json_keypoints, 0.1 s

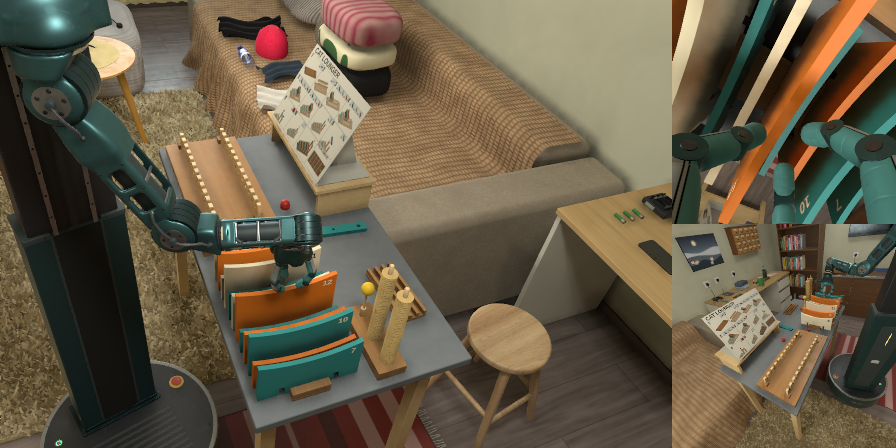R 250 368 961, 0 0 -100, 96 -26 0, 34, tips 0 -26 152, 22 13 152, -22 13 152. Base. Camera 1008 -231 2014, -54 52 -66, 61 78 11
{"arm": {"points": [249.4, 368.2, 1080.7, 223.6, 375.4, 960.6, 276.1, 361.1, 960.8], "thumb": [0.0, -25.6, 152.2], "index": [21.9, 12.6, 152.3], "middle": [-22.2, 12.8, 152.3]}, "base": [0.0, 0.0, 0.000]}

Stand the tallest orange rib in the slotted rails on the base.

{"arm": {"points": [250.9, 370.7, 1079.0, 225.2, 377.9, 958.9, 277.6, 363.6, 959.1], "thumb": [0.0, -24.9, 152.2], "index": [22.1, 12.6, 152.3], "middle": [-22.4, 12.8, 152.2]}}
